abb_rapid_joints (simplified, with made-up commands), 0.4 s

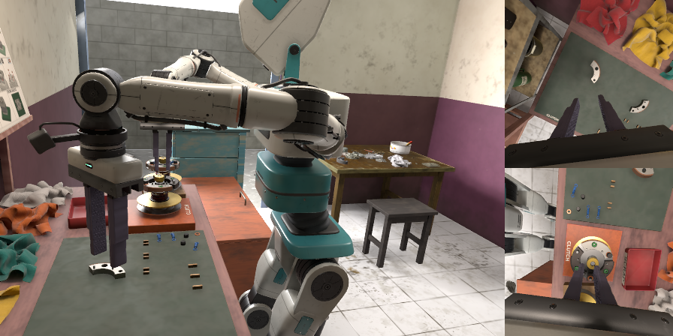R joints 118 24 -109 100 -66 79 -24, 433 -76 1021, 0 0 -100, 100 6 0, 22. L joints 124 60 -123 69 -74 93 -133, 497 494 1047, 0 0 -100, 67 -74 0, 44. Torso joints 372. Base. Camera 390 1071 1368, -20 -94 -29, -98 19 7
T_ROB_R: MoveAbsJ [117.8,23.7,-109.2,99.8,-66.0,79.1,-23.8], v10, fine, tool0;
T_ROB_R: g_MoveTo 22.0;
T_ROB_L: MoveAbsJ [124.2,59.8,-123.2,69.1,-73.7,93.2,-133.1], v10, fine, tool0;
T_ROB_L: g_MoveTo 44.4;
Set_torso [372.3];
Set_base [0.0,0.0,0.0];

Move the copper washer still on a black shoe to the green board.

T_ROB_R: MoveAbsJ [117.2,29.8,-111.5,100.8,-68.3,79.2,-28.8], v150, fine, tool0;
T_ROB_L: MoveAbsJ [124.3,59.8,-123.2,69.2,-73.6,93.4,-133.2], v10, fine, tool0;
Set_torso [371.5];
